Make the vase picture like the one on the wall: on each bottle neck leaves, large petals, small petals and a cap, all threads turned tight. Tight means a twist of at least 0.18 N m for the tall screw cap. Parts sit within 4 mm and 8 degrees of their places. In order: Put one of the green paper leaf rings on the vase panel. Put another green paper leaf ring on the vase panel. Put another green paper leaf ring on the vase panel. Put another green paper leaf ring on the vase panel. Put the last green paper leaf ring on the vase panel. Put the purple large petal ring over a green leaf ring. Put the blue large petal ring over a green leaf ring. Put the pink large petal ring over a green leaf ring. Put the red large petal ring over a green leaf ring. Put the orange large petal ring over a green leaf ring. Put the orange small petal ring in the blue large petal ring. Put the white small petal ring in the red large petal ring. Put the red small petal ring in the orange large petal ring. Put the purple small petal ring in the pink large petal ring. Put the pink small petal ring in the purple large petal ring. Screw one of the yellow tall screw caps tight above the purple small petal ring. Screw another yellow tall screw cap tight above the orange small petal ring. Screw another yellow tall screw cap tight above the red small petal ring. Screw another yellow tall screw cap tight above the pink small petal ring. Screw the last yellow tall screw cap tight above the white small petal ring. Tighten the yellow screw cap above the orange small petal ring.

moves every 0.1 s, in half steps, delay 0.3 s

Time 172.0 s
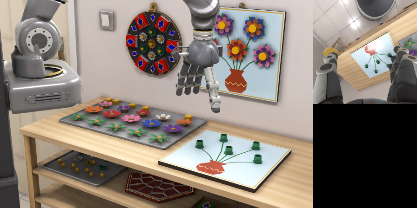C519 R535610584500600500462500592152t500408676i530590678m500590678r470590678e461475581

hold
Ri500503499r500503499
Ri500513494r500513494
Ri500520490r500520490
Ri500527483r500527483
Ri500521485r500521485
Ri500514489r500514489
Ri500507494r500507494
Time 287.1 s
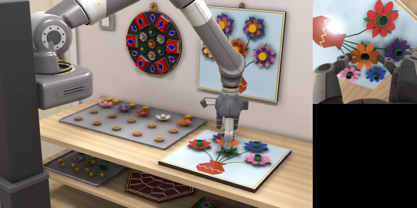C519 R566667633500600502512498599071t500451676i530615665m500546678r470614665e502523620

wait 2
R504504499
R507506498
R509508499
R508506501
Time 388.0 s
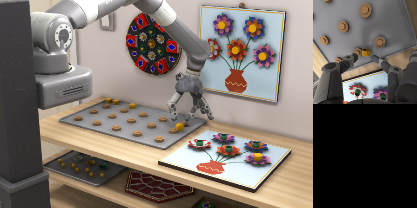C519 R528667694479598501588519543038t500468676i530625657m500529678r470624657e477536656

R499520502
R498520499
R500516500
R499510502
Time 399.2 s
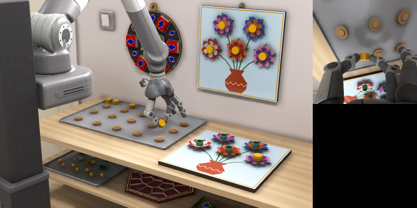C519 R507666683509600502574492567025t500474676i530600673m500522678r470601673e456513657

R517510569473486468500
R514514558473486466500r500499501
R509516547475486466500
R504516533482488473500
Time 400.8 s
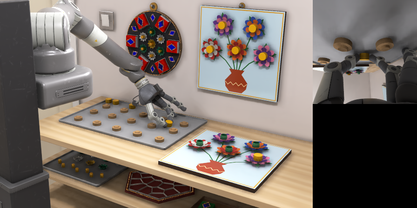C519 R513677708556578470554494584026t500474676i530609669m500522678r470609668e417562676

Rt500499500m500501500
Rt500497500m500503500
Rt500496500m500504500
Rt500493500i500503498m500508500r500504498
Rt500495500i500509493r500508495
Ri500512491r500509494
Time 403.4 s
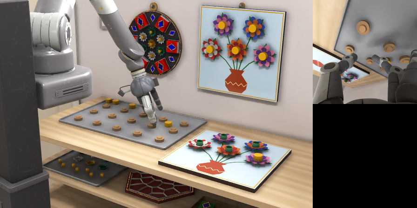C519 R500666687530594485498516599042t500466676i530625657m500531678r470625657e433519666

R549500556508448528500
R542500546510448527500
R531500534511454523500
R524500523511466516500e560522465
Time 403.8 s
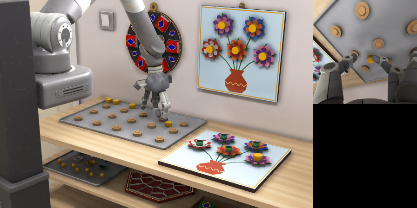C519 R509666700512599494455511589042t500466676i530625657m500531678r470625657e461518658

R515500513509480511500
R504500506504492506500
R502500501
hold
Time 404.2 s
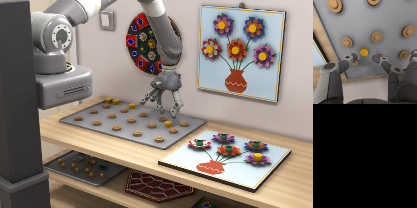C519 R514666707497600503429496570042t500466676i530625657m500531678r470625657e479523649

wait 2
R501506498t500502500m500499500
R501514496t500503499i500498502m500496499r500498502
R503520497498500499500t500501500i500500501m500500501r500500499
R503522499t500503499i500498502m500496499r500498502
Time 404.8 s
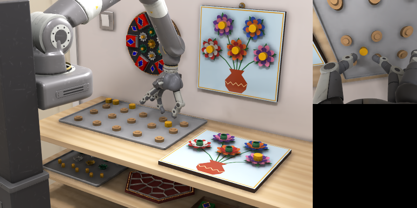C519 R515666707496600504428494569042t500466676i530625657m500531678r470625657e482524647

R500524500t500500501i500500499m500501500r500501499
R500526500
R500524500i500503497
R500518500i500503497m500501501r500503497
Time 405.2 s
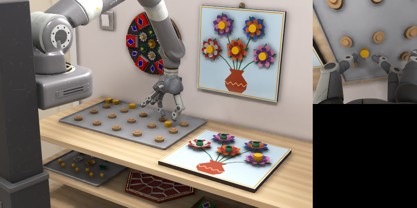C519 R515670707496600503428495569039t500468675i530624658m500530678r470624658e482528648

R500512500i500503497
R500508500i500503497
Ri500503497
R500500500i500503497
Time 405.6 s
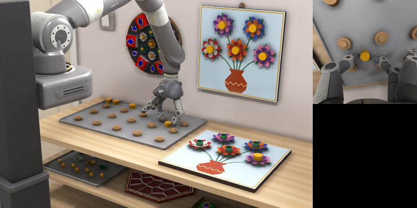C519 R515675707496600503428495569039t500468676i530620661m500530678r470621660e483531649

Ri500503497
Ri500507494
Rt500505500m500495500r500502498
Rt500506500m500494500
Rt500506500m500494500
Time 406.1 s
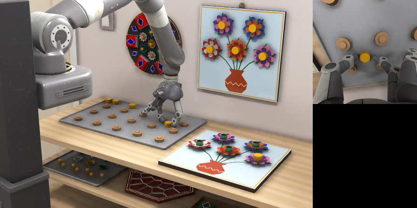C519 R515676707496600503428495569040t500468676i530617663m500530678r470622659e483532650

Rt500506500m500494500r500503497
Rt500506500m500494500
Rt500503499i500499501m500496499r500503497
Rt500503498i500496503m500495497r500500499
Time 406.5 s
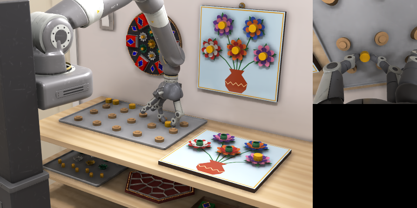C519 R515676707496600503428495569030t500472676i530625657m500525678r470621660e483532650

R500496500i500495505r500499501
R500490500i500495504m500495498r500499501
R500480500i500493505
R501472498i500494505r500499500
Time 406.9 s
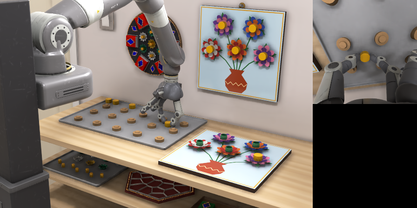C519 R515676707496600503428495569027t500474676i530623658m500524679r470619662e483532650

R499466497i500494504r500499501
R500464500
R500466500r500497502
R500472500i500498501r500499501
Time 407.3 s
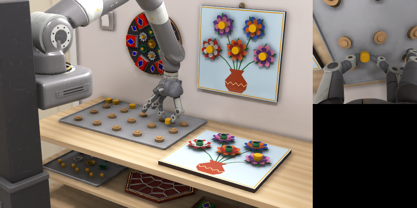C519 R515672707496600503428495569027t500474676i530616664m500524678r470617663e483529649

R500486500
hold
R500500500
hold
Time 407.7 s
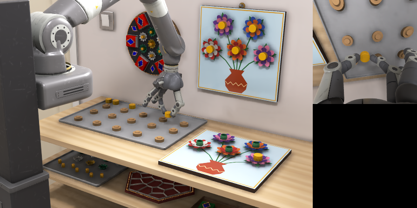C519 R515665706496600503428495569027t500474676i530611667m500524678r470613667e482524647

R500498500
R503490497500498500500
R508480494500494500500
R522474484500492500500
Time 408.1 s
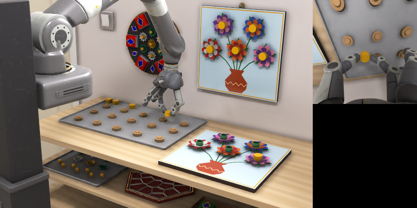C519 R515664707496600503428495569027t500474676i530610668m500524678r470616664e481523647

R537474472500490500500
R552480458500490500500
R564488448500490500500
R575496441500490500500
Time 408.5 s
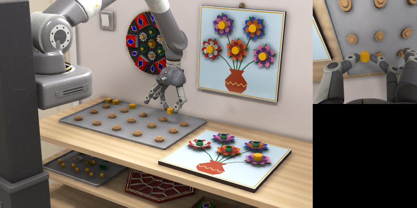C519 R519659704496600503424495565027t500474676i530610668m500524678r470616664e482521645

R582498437500490500500
R585500436500490500500
R583500435500490500500
R583500435500490500500
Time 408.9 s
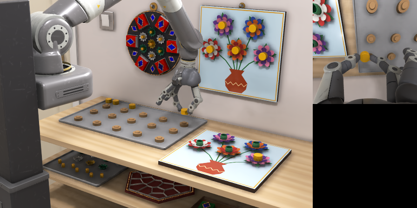C519 R534657692496600503419495559027t500474676i530610668m500524678r470616664e490520636

R583500435500490500500
R583500435500490500500
R583500435501490498500
R583500435501490498500e530530468
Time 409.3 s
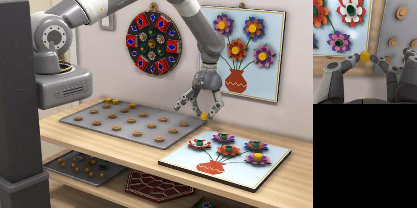C519 R553657677496600502415495552027t500474676i530610668m500524678r470616664e499523626

R582500437500490500500
R582502437498490499500
R582502437499490497500
R574504443501490498500
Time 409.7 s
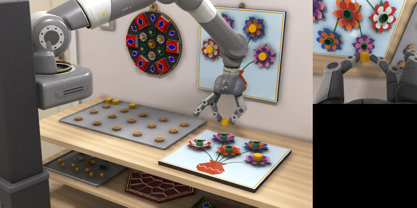C519 R571657663495600503411495545027t500474676i530610668m500524678r470616664e507530617

R561508451500490500500
R549512461500490500500
R536514474501490498500
R520516484499492497500
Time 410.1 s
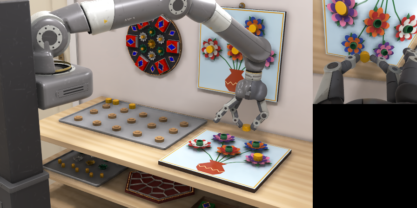C519 R588658649495600502408495538027t500474676i530610668m500524678r470616664e513541610

R509514492499494497500
R503508499
R502502501500500500500
R500500500
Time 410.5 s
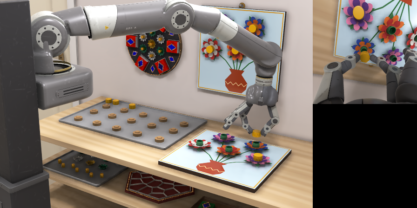C519 R595661644495600501405495531027t500474676i530610668m500524678r470616664e515551608

hold
hold
R499504497
R499510496
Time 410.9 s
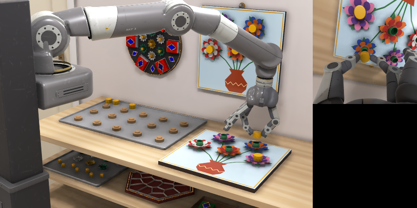C519 R595662644495600501405495530027t500474676i530610668m500524678r470616664e515552608

R497514495
R497514497
R498512499
R500510500
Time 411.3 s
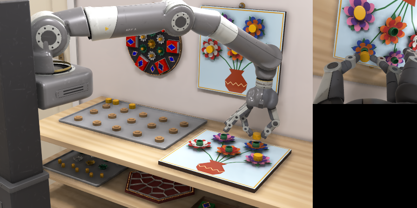C519 R595663643495600501405495530027t500474676i530610668m500524678r470616664e516553608

R500508500
R498506499
R500504500
hold
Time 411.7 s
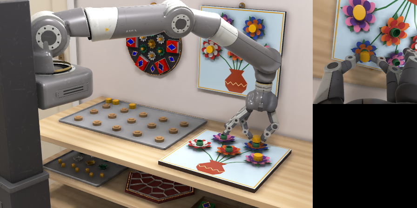C519 R595666643496600501405495530027t500474676i530610668m500524678r470616664e516554607

R500502500
R500504500
R498506499
R500508500
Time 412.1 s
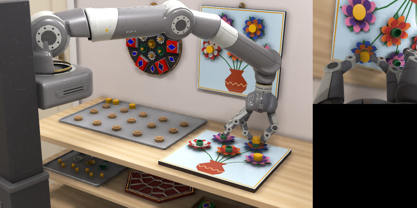C519 R595667643496600501405495530027t500474676i530610668m500524678r470616664e516555607

R500508500
R500510500500502500500
R500506500500514500500
R500502500500530500500
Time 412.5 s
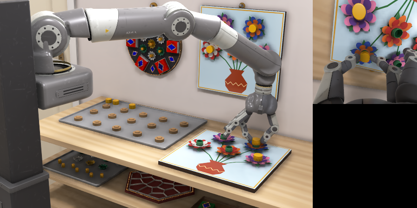C519 R595668643495600501405495530027t500474676i530610668m500524678r470616664e516556608

R500498500500550500500
R498498499500568500500
R498498499500584500500e496484518
R501498498500592500500
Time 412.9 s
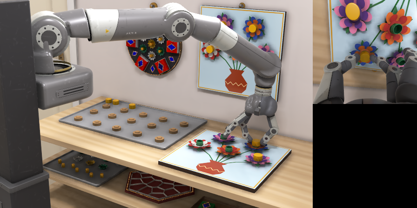C519 R595670643496600502411495546027t500474676i530610668m500524678r470616664e516557608

R500498500500594500500e490482522
R500498500500596500500
R502498501500598500500
R500498500500598500500
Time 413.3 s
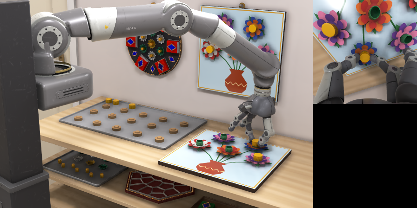C519 R595669643498600504458495591027t500474676i530610668m500524678r470616664e515554610

R501500498500600500500
R501500498500600500500
R500498500498600499500
R500498500498600499500
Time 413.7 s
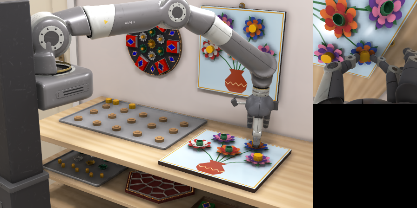C519 R595669643501600505533495594027t500474676i530610668m500524678r470616664e513551615

R500500500500600500500
R500500500500600500500
R499500502500600500500
R499500502500600500500
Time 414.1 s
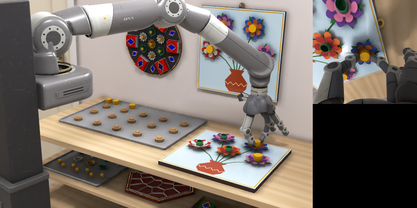C519 R595669643504600502590496544027t500474676i530610668m500524678r470616664e510550621

R501500503500600500500
R502500501500600500500
R502500501500600500500
R501502498500598500500m500497499e490526516
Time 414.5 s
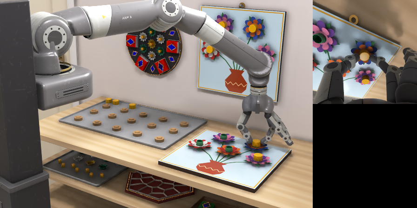C519 R595670642504600498594496467027t500473676i530610668m500523678r470616664e507552627

R503502499500598500500
R501502498500600500500
R501502498500600500500
R501500498500600500500
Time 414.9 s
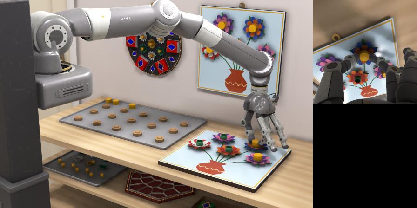C519 R595669643502600496544496411027t500473676i530610668m500523678r470616664e506558630

R501502498500600500500
R501502496500600500500e496522501
R499502496500602500500
R499502497500600500500
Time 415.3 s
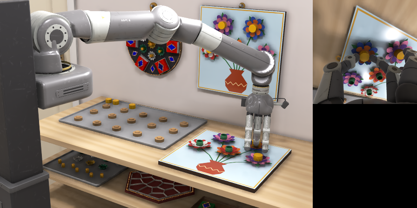C519 R595669643499600496468496405027t500473676i530610668m500523678r470616664e505563631

R499502497500600500500
R499502497500590500500
R499502497500570500500
R499502497500544500500
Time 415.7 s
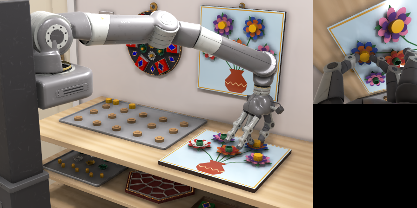C519 R595670643497600498411496455027t500473676i530610668m500523678r470616664e505567631

R499500497500518500500
hold
hold
R501498498t500503499m500497499
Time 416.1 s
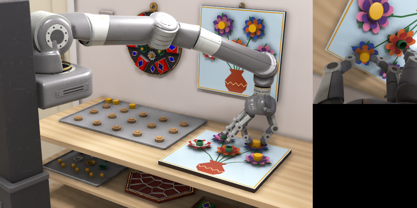C519 R595670643497600500400497500027t500473676i530610668m500523678r470616664e505568632

R501496498499496502500t500501500m500499500
R499496497500480500500t500499500m500501500
R499496497500460500500t500498500m500502500
R499496502500432500500t500496500m500503500
R499496502500408500500m500503500
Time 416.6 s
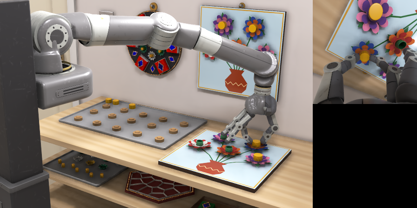C519 R595669643496600500400496496028t500473676i530610668m500524678r470616664e505568631

R499496502500400500500t500498500
R500500500500398500500i500507495m500502500r500504497e497492503
R501500498500398500500i500510493r500506495
R500500500500398500500i500510493
